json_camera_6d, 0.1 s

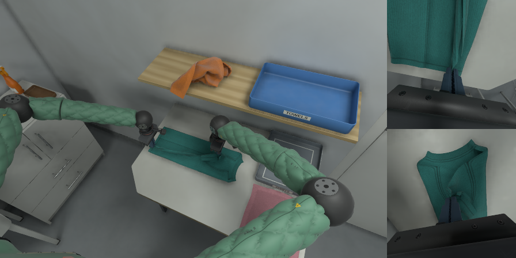R 126 111 1155, 6 61 79, -43 73 -53, 2. L -219 84 1252, 7 61 79, -42 74 -53, 3. Base. Camera 1072, -7 -60 -79
{"right": {"position": [0.126, 0.111, 1.155], "rotation": [0.902, 0.306, -0.305, -0.428, 0.735, -0.527], "gripper": 0.002}, "left": {"position": [-0.219, 0.084, 1.252], "rotation": [0.903, 0.300, -0.307, -0.424, 0.737, -0.527], "gripper": 0.003}, "base": [0.000, 0.000, 0.000]}

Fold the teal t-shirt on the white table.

{"right": {"position": [0.134, 0.114, 1.180], "rotation": [0.902, 0.306, -0.304, -0.427, 0.737, -0.524], "gripper": 0.000}, "left": {"position": [-0.217, 0.084, 1.260], "rotation": [0.904, 0.300, -0.306, -0.423, 0.737, -0.527], "gripper": 0.005}, "base": [0.000, 0.000, 0.000]}
